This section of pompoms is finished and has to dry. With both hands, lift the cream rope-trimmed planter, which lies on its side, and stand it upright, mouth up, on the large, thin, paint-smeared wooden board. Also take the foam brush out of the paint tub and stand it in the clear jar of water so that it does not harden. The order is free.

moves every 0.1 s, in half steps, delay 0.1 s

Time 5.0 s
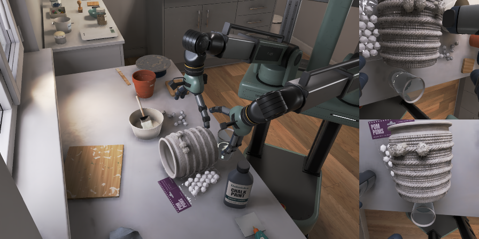C538 R515650447501600493457507590126t500401628i512598632m488598632e532599467 L538657432460578548467438572126t500573646i512428646m488428646e582615418

R503548499e500552500 L502548501e500552500
R503534499e500538500 L502534501e500536500
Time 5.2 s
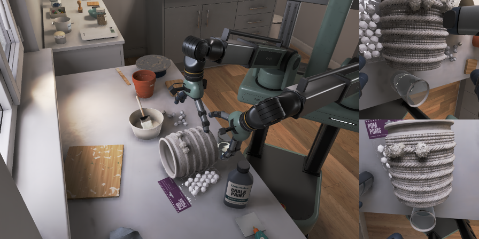C538 R515655447501600493457507590126t500401628i512598632m488598632e532603467 L538662432460578548467438572126t500573646i512428646m488428646e582619418

hold
hold
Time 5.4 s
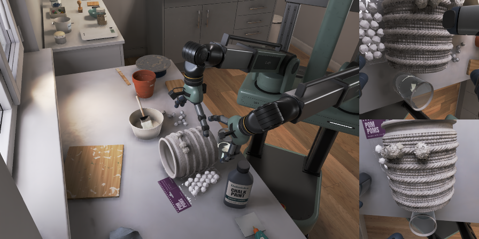C538 R515657446501600493457507590126t500401628i512598632m488598632e532605467 L538664432460578548467438572126t500573646i512428646m488428646e582621418

R500500500
hold
